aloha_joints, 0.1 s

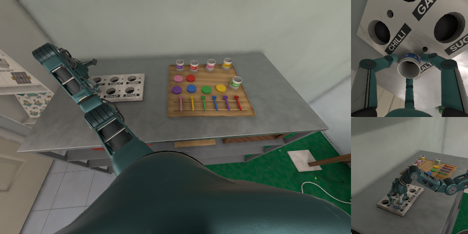R joints -33 68 57 -16 -82 -154, 645 336 56, 10 10 -99, -99 -8 -11, 60, tips 0 -39 153, 33 19 153, -34 19 153. Torso joints 431. Base. Camera 98 -15 496, 53 -11 -84, -21 -98 0
[-0.576, 1.188, 1.000, -0.288, -1.425, -2.686, 0.41, 0.000, -0.039, 0.153, 0.033, 0.019, 0.153, -0.034, 0.019, 0.153, 0.431, 0.000, 0.000, 0.000]

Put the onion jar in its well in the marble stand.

[-0.576, 1.188, 1.000, -0.288, -1.425, -2.686, 0.43, 0.000, -0.040, 0.153, 0.034, 0.020, 0.153, -0.035, 0.021, 0.153, 0.431, 0.000, 0.000, 0.000]
